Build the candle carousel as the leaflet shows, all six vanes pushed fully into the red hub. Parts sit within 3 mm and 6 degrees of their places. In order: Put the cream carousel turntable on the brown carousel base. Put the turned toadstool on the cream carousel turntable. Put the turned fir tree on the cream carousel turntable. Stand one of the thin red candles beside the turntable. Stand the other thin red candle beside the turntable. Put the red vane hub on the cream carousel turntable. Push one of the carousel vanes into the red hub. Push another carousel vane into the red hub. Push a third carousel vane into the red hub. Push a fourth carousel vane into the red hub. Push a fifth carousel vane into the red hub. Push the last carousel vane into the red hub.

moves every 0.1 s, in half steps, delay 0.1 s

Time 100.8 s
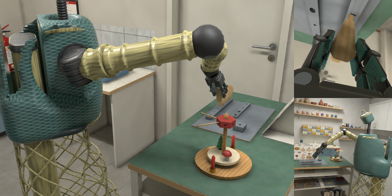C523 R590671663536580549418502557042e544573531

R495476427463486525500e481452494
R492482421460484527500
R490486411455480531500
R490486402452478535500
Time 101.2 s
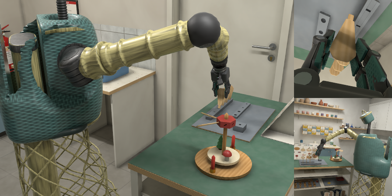C523 R589666647517594528412501547042e540562529

R490484398451476540500
R487484397452476542500
R488484399454478543500
R490482398457478544500
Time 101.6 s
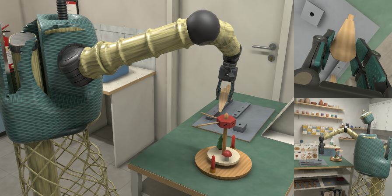C523 R587663628491600500406491534042e540560530

R490482398458478545500
R490482398459478547500
R489484396460480549500
R488482394460480551500e513502540
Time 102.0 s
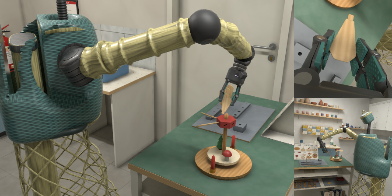C523 R585659606463587469408470525042e542561535

R485482393466482548500e504472554
R483484397471486541500e498454559
R484486419481492525500e493456544
R488492444488496512500e491466527
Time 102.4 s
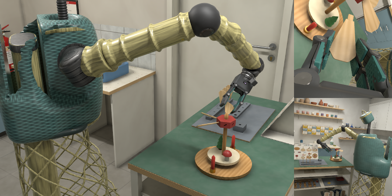C523 R582656581442559444420445525042e543556544

R492496470e495482513
Re498492505
hold
hold
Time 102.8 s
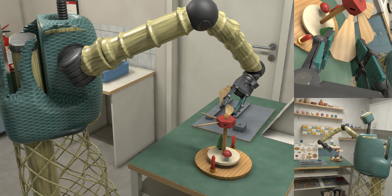C523 R581655576441555441422443526042e541552547

hold
hold
R497500495499498503500e499494507
R493500490499496503500e495486513
R492500488498494501500e495482516
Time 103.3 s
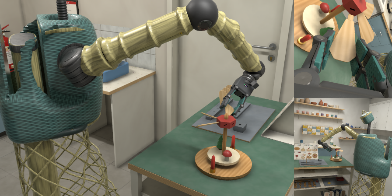C523 R581655575440554441422443526042e541551548

R491498487496494502500e495482516
R492496488e495482518
R496500491e495482516
R496500493e495484516
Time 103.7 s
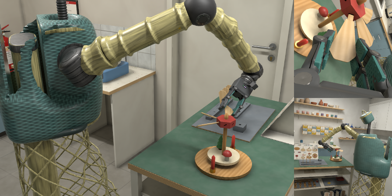C523 R579655572442553438422442524042e540547551

R496498493e495486516
R497498495e495490509
R497498495
hold
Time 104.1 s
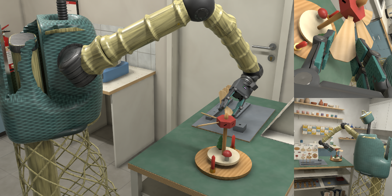C523 R578655571442553438422442524042e539545554

hold
hold
hold
hold
R495498489502498499500
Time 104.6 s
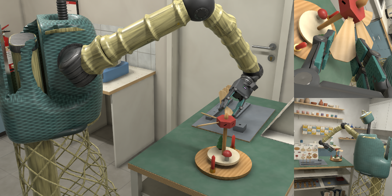C523 R578655570442553438422442524042e539544554

R489496478504496500500
R479496486503486501500
R473498500500472500500
R466498508499458498500
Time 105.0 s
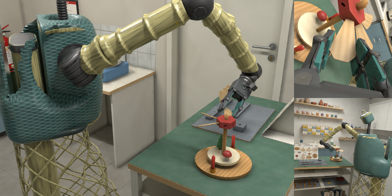C523 R576655567445554436421441519042e537542550

R459498507500452500500
R454498502500450500500
R456500497500448500500
R458500492500448500500
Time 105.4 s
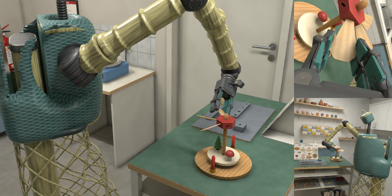C523 R568655568470554421419442492042e533535552

R457500490498450501500
R459502485498450501500
R462502481497450499500
R464502477497454499500
